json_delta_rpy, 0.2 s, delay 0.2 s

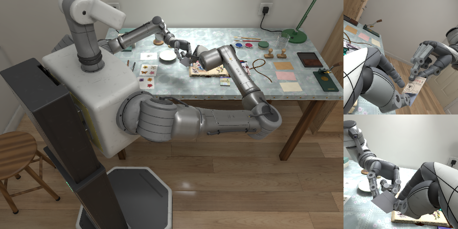R 593 80 922, 0 53 -85, 84 46 28, 0, tips 18 48 134, 18 58 135, 7 48 68, -11 46 60. L 598 133 907, -60 -73 -33, -76 64 -5, 6, tips 16 -35 134, 17 -67 135, 7 -47 80, -11 -44 71. Camera -190 -584 1666, 46 48 -75, 71 -70 0

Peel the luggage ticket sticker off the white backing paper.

{"right": {"position": {"x": -0.3, "y": 1.4, "z": 3.2}, "rotation": {"roll": -1.9, "pitch": -2.2, "yaw": 0.7}, "thumb": {"thumb_x": 0.0, "thumb_y": 0.0, "thumb_z": -1.0}}, "left": {"position": {"x": -0.2, "y": 0.0, "z": -1.0}, "rotation": {"roll": 1.8, "pitch": 2.2, "yaw": -0.7}, "grip": 0.07}}
